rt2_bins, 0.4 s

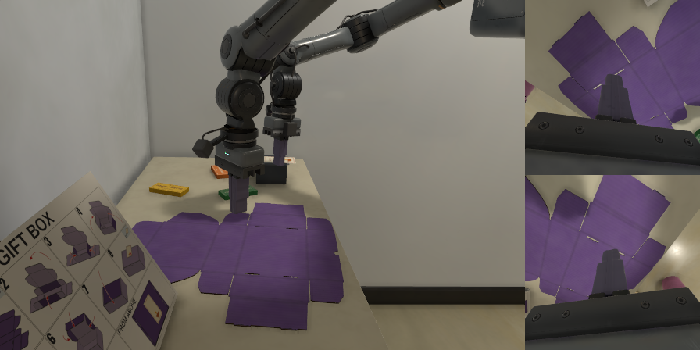R 502 -211 176, 4 8 -100, -78 -62 -8, 0. L 564 166 197, 0 0 -100, 68 -74 0, 0. Base. Camera 466 879 510, 7 -94 -33, -100 -8 3

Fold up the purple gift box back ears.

0 173 114 155 118 131 229 255 146 145 146 128 128 42 254 128 128 128
